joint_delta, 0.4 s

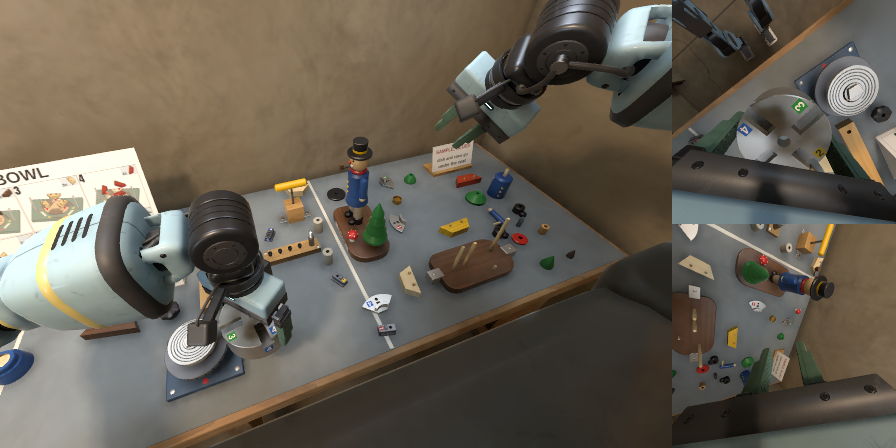R joints 144 74 -120 120 -100 69 -73, 476 -376 320, 58 1 -81, 70 49 51, 33. L joints 87 16 -85 109 77 -96 44, 361 15 124, 1 2 -100, 74 68 2, 104. Torso joints 505. Base. Head -20 45. Camera 107 -28 571, 66 -24 -71, -35 -94 0

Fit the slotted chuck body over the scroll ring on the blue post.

R500501500501499500501500 L514523494532516505336490 E501500
